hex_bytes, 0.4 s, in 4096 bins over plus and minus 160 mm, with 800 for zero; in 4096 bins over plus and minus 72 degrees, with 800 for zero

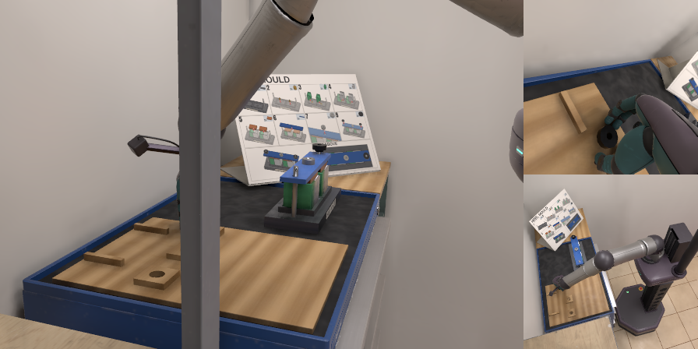R -129 333 909, 0 100 0, -21 0 98, 44, tips 15 17 124, 24 76 126, 6 76 126, -10 40 66, -21 39 60. Base. Camera 357, 1 25 97, 100 -3 0

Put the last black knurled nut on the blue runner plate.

800800800800800800A7580083E8008017B480080D7B47FF800800800800800800800800800
